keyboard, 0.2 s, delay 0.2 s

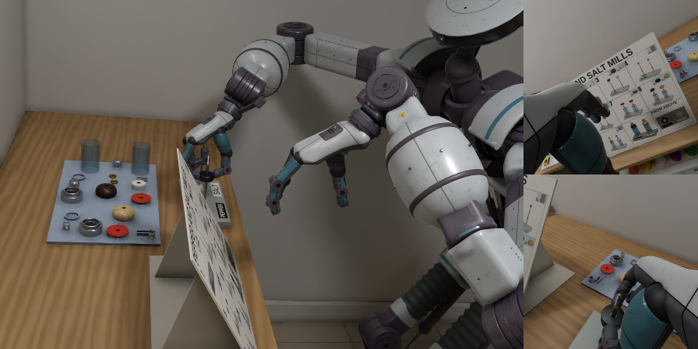R -44 702 1465, 14 93 -34, -93 0 -36, 17, tips 25 32 133, 26 83 135, 9 56 79. L 164 557 1125, 0 100 0, 95 0 31, 119, tips 22 14 152, 30 -130 154, 6 -130 154. Base. Camera 809, 6 42 91, 99 -13 0

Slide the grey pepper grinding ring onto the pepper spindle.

R> a1 f25 x15
